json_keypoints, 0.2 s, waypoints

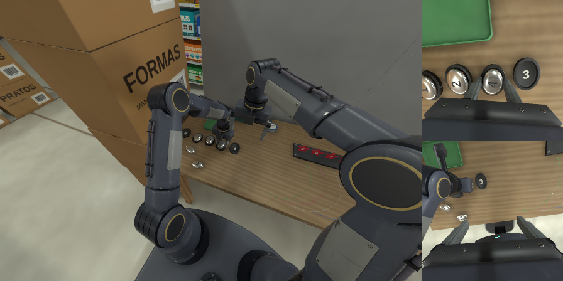R 441 68 1105, 0 0 -100, 0 -100 0, 110. L 534 195 862, 0 0 -100, -12 -99 0, 48. Camera 43 34 1500, 58 27 -77, 42 -91 0
{"right": {"points": [441.0, 68.1, 1225.1, 440.8, 132.9, 1105.0, 440.7, 2.9, 1105.2]}, "left": {"points": [534.8, 194.9, 982.1, 530.2, 160.9, 862.2, 538.7, 228.7, 862.1]}}

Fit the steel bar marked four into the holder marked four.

{"right": {"points": [440.8, 68.0, 1225.1, 440.7, 132.9, 1105.1, 440.7, 2.9, 1105.2]}, "left": {"points": [534.6, 195.2, 982.2, 531.0, 168.1, 862.3, 537.8, 222.1, 862.2]}}
